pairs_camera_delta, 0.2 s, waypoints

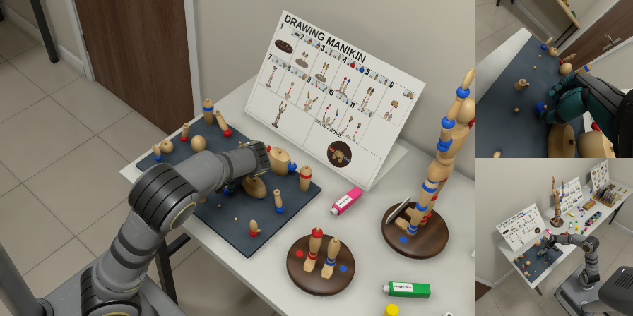R -28 58 1317, 0 65 76, -47 -67 58, 33, tips 12 16 105, 20 62 106, 6 62 106. Base. Camera 1885, -1 -65 -76

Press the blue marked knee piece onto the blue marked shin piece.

position x=+2 y=+10 z=+10 rotation rx=+0.0 ry=+0.0 rz=+0.1 grip=-1 thumb thumb_x=+0 thumb_y=+0 thumb_z=+0 index index_x=+0 index_y=+0 index_z=+0 middle middle_x=+0 middle_y=+0 middle_z=+0 | base forward=+0 left=+0 turn_left=+0.0
